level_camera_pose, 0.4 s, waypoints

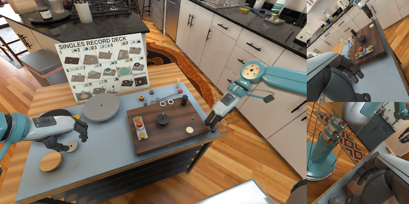R 253 469 305, 0 100 -1, -86 0 -51, 34, tips 15 22 124, 24 71 125, 7 71 125. L -241 389 180, -1 100 1, -73 0 -68, 34, tips 15 -22 124, 24 -71 125, 6 -71 125. Base. Head -18 49. Camera 562, 0 75 66, 100 0 0
R563617326500600499414500449034t500500500i500500500m500500500 L440597295499600501427500432034t500500500i500500500m500500500 B500500500 E500500

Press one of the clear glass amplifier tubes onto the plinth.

R568620327500600499421500439034m500501500
